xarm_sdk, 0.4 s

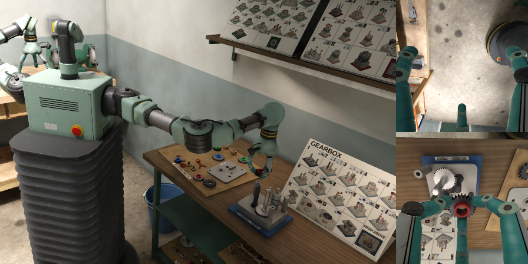R -5 -763 198, 0 0 -100, 93 36 0, 37, tips 0 -27 146, 23 13 146, -23 14 146. L 460 449 321, 0 0 -100, 0 -100 0, 142, tips 0 82 147, 71 -41 147, -71 -41 147. Base. Camera -1051 -624 842, 89 10 -44, 15 -98 9
right.set_servo_cartesian([-5.2, -763.0, 198.5, 179.9, 0.1, 110.9])
right.set_gripper_position(223)
right.move_thumb(0.0, -26.7, 146.1)
right.move_index(22.9, 13.3, 145.8)
right.move_middle(-23.2, 13.7, 146.1)
left.set_servo_cartesian([459.5, 449.5, 321.2, 180.0, 0.1, 0.0])
left.set_gripper_position(850)
left.move_thumb(0.0, 82.0, 146.6)
left.move_index(71.1, -41.0, 146.5)
left.move_middle(-71.1, -41.0, 146.5)
base.move(0.0, 0.0, 0.0)

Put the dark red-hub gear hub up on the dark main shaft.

right.set_servo_cartesian([-15.6, -767.4, 198.9, 179.9, 0.0, 109.3])
right.set_gripper_position(134)
right.move_thumb(0.0, -14.5, 141.7)
right.move_index(7.7, 4.7, 139.5)
right.move_middle(-6.2, 3.8, 138.2)
left.set_servo_cartesian([459.6, 449.5, 321.0, 179.9, 0.1, 0.0])
base.move(-0.1, 0.2, 0.0)
